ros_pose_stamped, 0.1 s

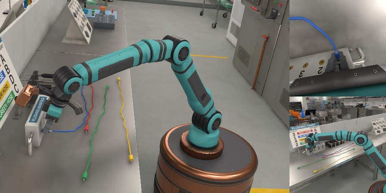R 1006 257 58, 33 -11 -94, 32 95 0, 13. Camera 1183 1433 785, -40 -81 -43, -91 39 10
pose: {position: {x: 1.0062, y: 0.2572, z: 0.0584}, orientation: {x: 0.161, y: 0.971, z: -0.028, w: 0.175}}
gripper: {position: 0.0132}

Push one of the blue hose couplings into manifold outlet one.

pose: {position: {x: 1.0141, y: 0.2549, z: 0.0576}, orientation: {x: 0.160, y: 0.970, z: -0.027, w: 0.181}}
gripper: {position: 0.0000}
